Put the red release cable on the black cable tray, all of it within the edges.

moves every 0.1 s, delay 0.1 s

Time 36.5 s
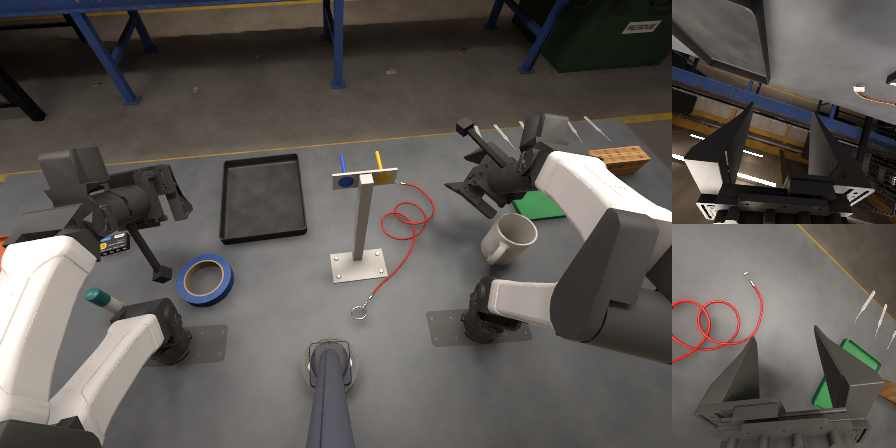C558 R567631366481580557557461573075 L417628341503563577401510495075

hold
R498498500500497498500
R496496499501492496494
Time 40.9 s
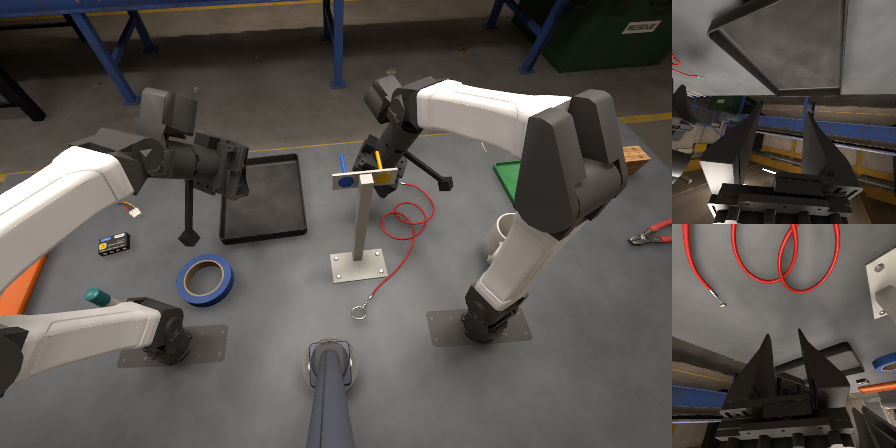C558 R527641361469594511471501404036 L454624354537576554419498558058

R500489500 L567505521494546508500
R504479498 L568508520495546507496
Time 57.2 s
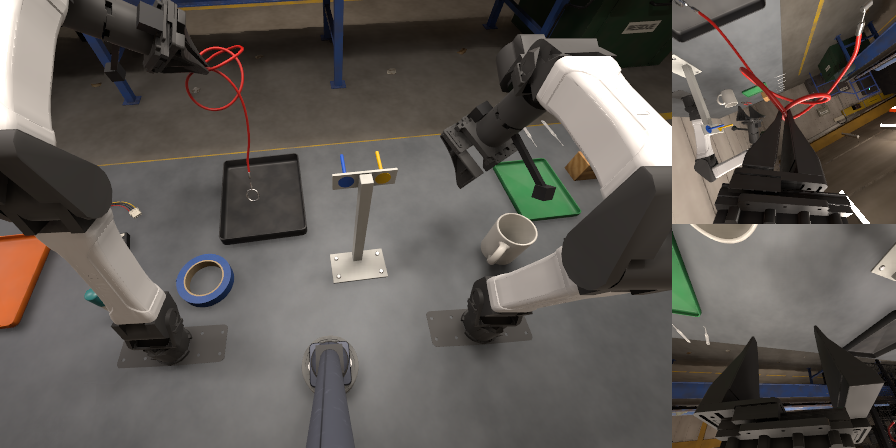C558 R569619351479594528420500440075 L444579382573559534508443582006

L501498502502501499500
L502508501498501500500
L503521500494500501500
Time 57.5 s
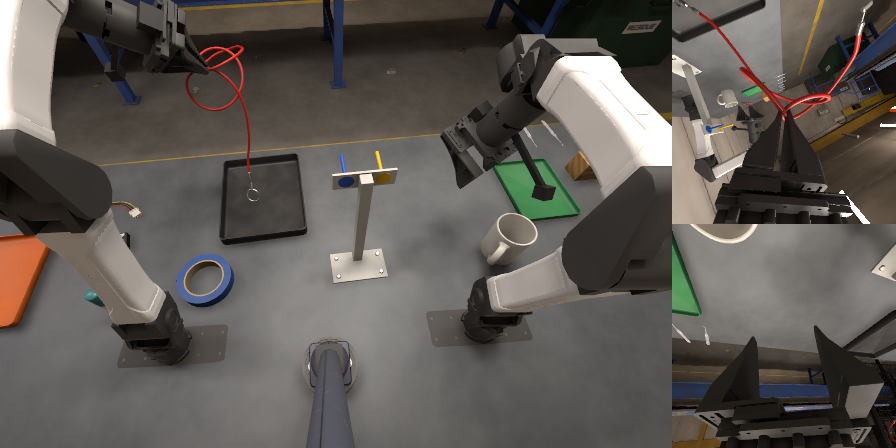C558 R569619351479594528420500440075 L444579382573559534508443582006

L504534498489499503500
L506544495485499504500
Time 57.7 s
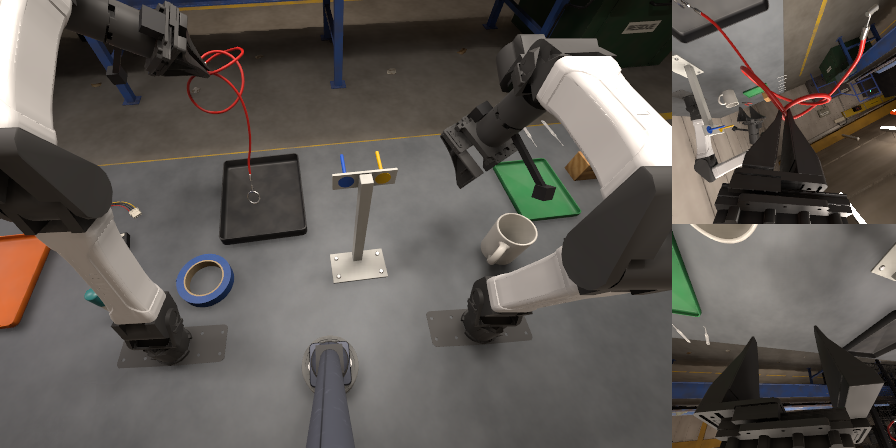C558 R569619351479594528420500440075 L444583382573562531508448585006

L507547492483499504500
L507549490483499504500
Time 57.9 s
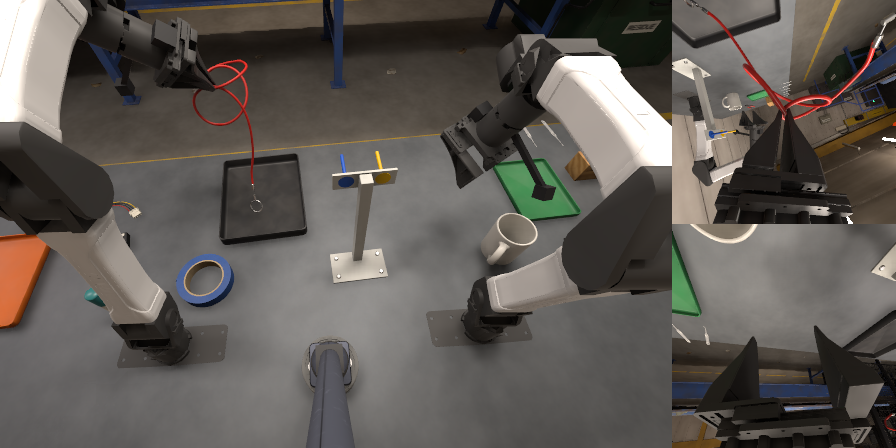C558 R569619351479594528420500440075 L445591381571566525509456589006

L508551488482498504500
L509553485481498504500
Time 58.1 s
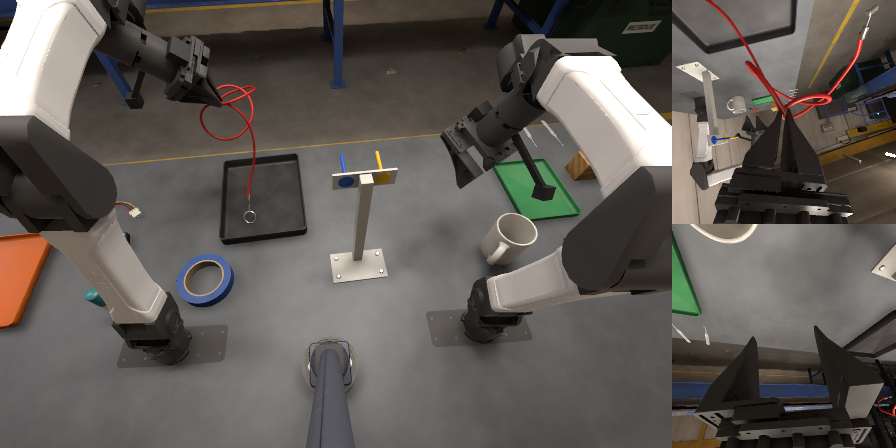C558 R569619351479594528420500440075 L446597380569569521510462592006

L512552482483498504500
L515551478485499504500
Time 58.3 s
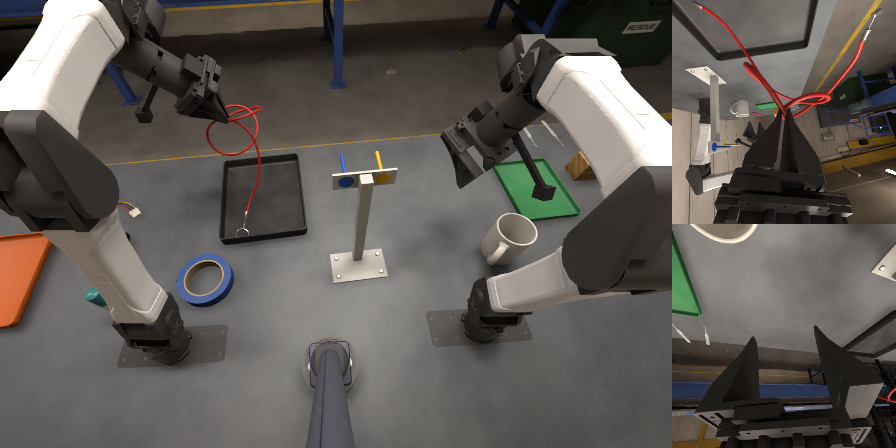C558 R569619351479594528420500440075 L448607377566574513510474596006

L517551475486499505500
L518550473486499505500
